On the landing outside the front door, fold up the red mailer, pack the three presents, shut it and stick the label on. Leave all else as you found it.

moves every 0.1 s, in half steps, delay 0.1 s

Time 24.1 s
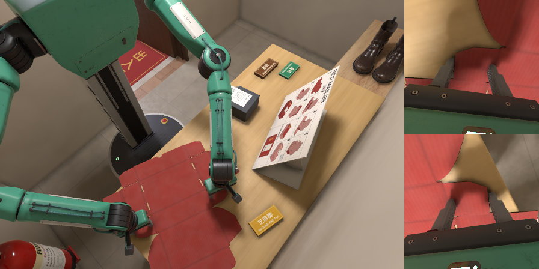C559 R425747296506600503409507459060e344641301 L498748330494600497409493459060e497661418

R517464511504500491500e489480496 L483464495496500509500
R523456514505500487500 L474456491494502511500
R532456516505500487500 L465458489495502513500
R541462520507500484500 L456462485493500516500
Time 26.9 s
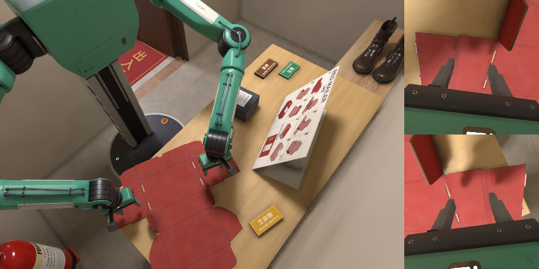C559 R412736312510599504409511460060e327634301 L495738350491600496409490459059e517657440

R397518497497500507500 L573518577e532492565
R433512500 L545512548502500498500e518494539
L516506519
R498502500
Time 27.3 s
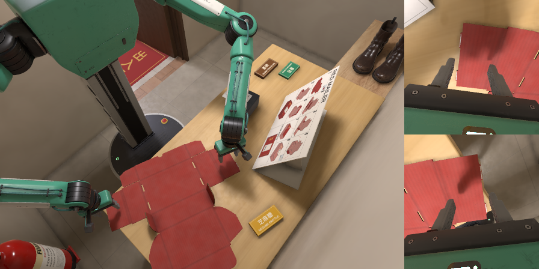C559 R392739312506600502409507459060e312632305 L509741365494600497409494459059e523656453

hold
hold
hold
hold
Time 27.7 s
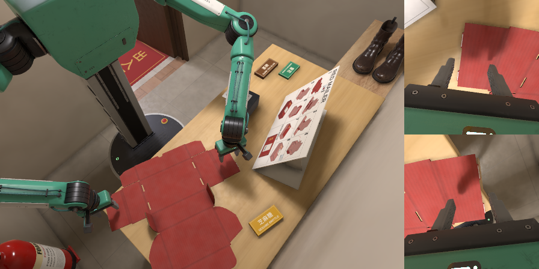C559 R392740311506600503409506459060e312632305 L509741365494600497409494459059e523656453

hold
hold
R503522504 L495522505500498498500
R507540505498498502500 L489542508502498498500
R507542505e531514492 L489544508
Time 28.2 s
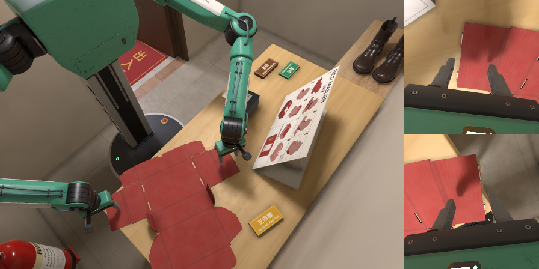C559 R393744312505600503409506459060e315634304 L508745365495600498409495458059e522658452

R507528503 L495530503
R505514505 L492514500
R509506506 L487506497
R512502508 L485504495
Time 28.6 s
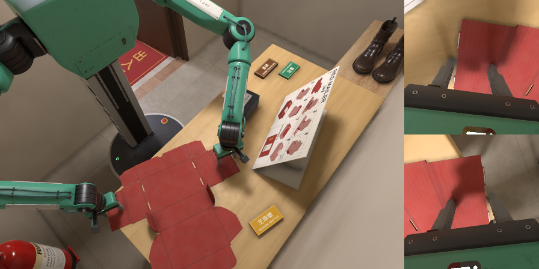C559 R394747312505600502409505458060e319636304 L506749365496600498409495458060e521660451

R514502507 L487504495
hold
hold
hold
R509496506496500509500 L489496496502500491500
